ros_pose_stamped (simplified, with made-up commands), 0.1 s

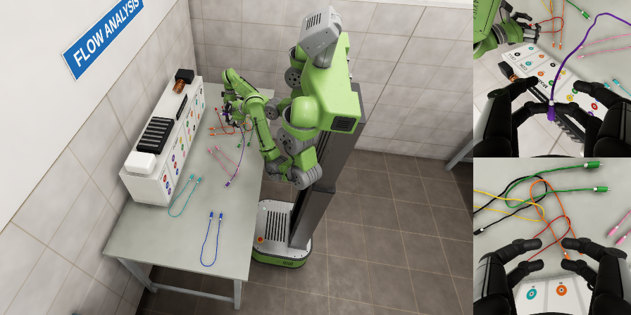R 445 -361 147, 0 0 -100, 15 99 0, 26, tips 18 -21 130, 18 21 130, -18 21 130, -18 -21 130. L 394 -87 369, 53 -45 -72, -19 76 -62, 52, tips 18 38 133, 18 -30 147, -18 -11 129, -18 10 129. Base. Camera 182 906 1284, 11 -62 -78, -98 -18 0
right_pose: {position: {x: 0.4452, y: -0.3610, z: 0.1467}, orientation: {x: -0.077, y: -0.997, z: -0.002, w: 0.001}}
right_gripper: {position: 0.0262}
right_thumb: {thumb_x: 0.0184, thumb_y: -0.0213, thumb_z: 0.1305}
right_index: {index_x: 0.0184, index_y: 0.0209, index_z: 0.1303}
right_middle: {middle_x: -0.0184, middle_y: 0.0209, middle_z: 0.1303}
right_ring: {ring_x: -0.0184, ring_y: -0.0209, ring_z: 0.1303}
left_pose: {position: {x: 0.3939, y: -0.0868, z: 0.3688}, orientation: {x: -0.181, y: 0.909, z: -0.292, w: 0.234}}
left_gripper: {position: 0.0516}
left_thumb: {thumb_x: 0.0184, thumb_y: 0.0377, thumb_z: 0.1334}
left_index: {index_x: 0.0184, index_y: -0.0298, index_z: 0.1468}
left_middle: {middle_x: -0.0184, middle_y: -0.0113, middle_z: 0.1286}
left_ring: {ring_x: -0.0184, ring_y: 0.0104, ring_z: 0.1286}
base: {forward: 0.0000, left: 0.0000, turn_left: 0.000}

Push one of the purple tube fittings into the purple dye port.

right_pose: {position: {x: 0.4448, y: -0.3608, z: 0.1464}, orientation: {x: -0.077, y: -0.997, z: -0.002, w: 0.001}}
right_gripper: {position: 0.0265}
right_thumb: {thumb_x: 0.0184, thumb_y: -0.0214, thumb_z: 0.1303}
right_index: {index_x: 0.0184, index_y: 0.0211, index_z: 0.1304}
right_middle: {middle_x: -0.0184, middle_y: 0.0211, middle_z: 0.1304}
right_ring: {ring_x: -0.0184, ring_y: -0.0211, ring_z: 0.1305}
left_pose: {position: {x: 0.3933, y: -0.0964, z: 0.4286}, orientation: {x: -0.134, y: 0.886, z: -0.340, w: 0.287}}
left_gripper: {position: 0.0514}
left_index: {index_x: 0.0184, index_y: -0.0296, index_z: 0.1468}
left_middle: {middle_x: -0.0184, middle_y: 0.0247, middle_z: 0.0952}
left_ring: {ring_x: -0.0184, ring_y: -0.0242, ring_z: 0.0957}
